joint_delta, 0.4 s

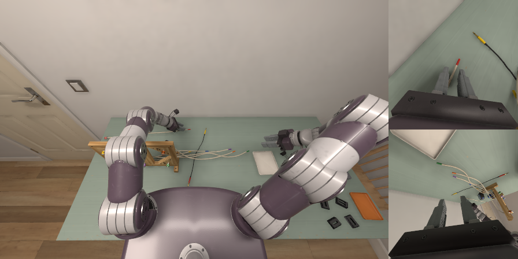R joints 51 35 12 103 -132 -57 39, 387 -370 207, 34 57 -75, -82 57 6, 36. L joints 3 63 32 49 -114 -41 -123, 603 83 37, 26 -59 -76, -91 -41 0, 24. Torso joints 759. Base. Head 0 54. Camera 16 -1 825, 59 0 -81, 0 -100 0

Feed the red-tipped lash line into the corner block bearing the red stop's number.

L501523491484498499501500 B500500500
